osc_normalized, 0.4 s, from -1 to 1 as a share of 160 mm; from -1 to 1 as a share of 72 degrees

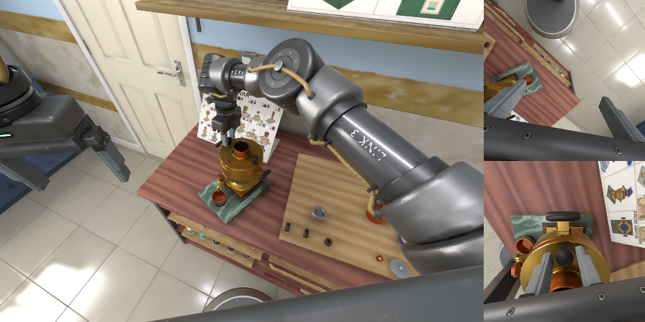R 653 -32 1039, 0 -1 -100, 77 -64 0, 35. L 325 208 1301, 0 0 -100, 0 100 0, 110. Camera 127 -10 1538, 64 -9 -77, -13 -99 0

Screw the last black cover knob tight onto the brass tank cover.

[0.001, 0.002, 0.006, 0.000, 0.000, 0.003, 0.77, 0.000, 0.000, 0.000, 0.000, 0.000, 0.000, -1.00]
